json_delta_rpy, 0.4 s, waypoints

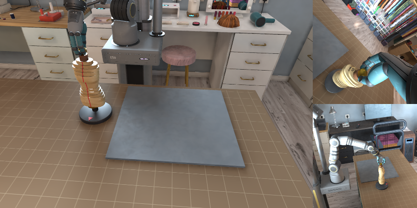R 490 -45 275, -12 0 -99, 99 -1 -12, 18, tips 9 24 104, 20 53 104, 6 57 105. Base. Camera 1105 235 549, -79 -5 -62, -7 100 1

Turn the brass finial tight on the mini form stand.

{"arm": {"position": {"x": 2.4, "y": -1.5, "z": 0.6}, "rotation": {"roll": 0.2, "pitch": -0.9, "yaw": -32.6}, "grip": 0.03, "thumb": {"thumb_x": 8.7, "thumb_y": 22.6, "thumb_z": -8.4}, "index": {"index_x": -1.4, "index_y": -7.8, "index_z": -2.5}, "middle": {"middle_x": -1.1, "middle_y": -12.4, "middle_z": -4.4}}}
